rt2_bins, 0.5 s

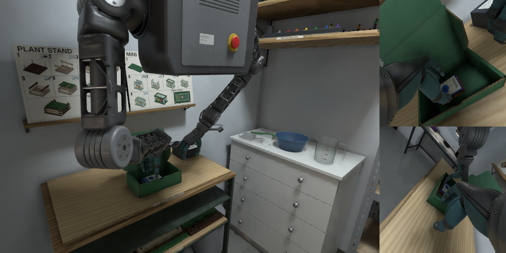R 224 -180 1011, 18 -1 -98, 7 100 0, 63, tips 15 8 124, 21 86 125, 4 86 125, -13 85 122. L 270 7 961, -1 0 -100, -100 7 1, 56, tips 15 -11 125, 21 -82 125, 4 -82 125, -13 -83 122. Base. Camera -505 443 1446, 73 -62 -29, -64 -77 2

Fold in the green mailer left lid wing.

0 128 128 128 128 128 128 88 128 128 128 128 128 128 128 128 128 128 128 128 116 187 157 96 137 116 148 128 126 128 128 130 128 128 130 128 128 131 128 128 128 128
